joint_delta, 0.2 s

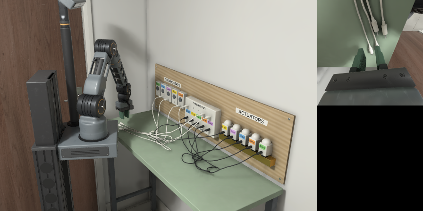R joints -66 29 121 3 29 -63, 214 352 74, -2 2 -100, -80 -59 0, 27. Torso joints 576. Base. Camera 246 -1516 837, 9 93 -35, 99 -10 0

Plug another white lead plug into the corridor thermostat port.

R486516478509502480500 B500500500
